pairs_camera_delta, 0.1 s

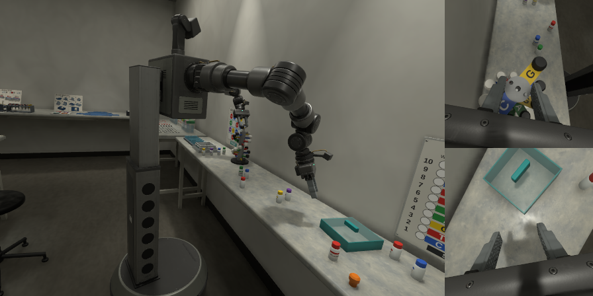R 357 171 854, 29 96 5, -43 18 -89, 58. L 148 -161 1538, 13 88 -45, -95 -1 -30, 41. Base. Camera 467, 9 -97 -24

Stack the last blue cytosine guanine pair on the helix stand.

R: position x=+0 y=+0 z=+0 | L: position x=-1 y=+8 z=+2 rotation rx=-0.1 ry=+0.0 rz=-0.3 grip=-5
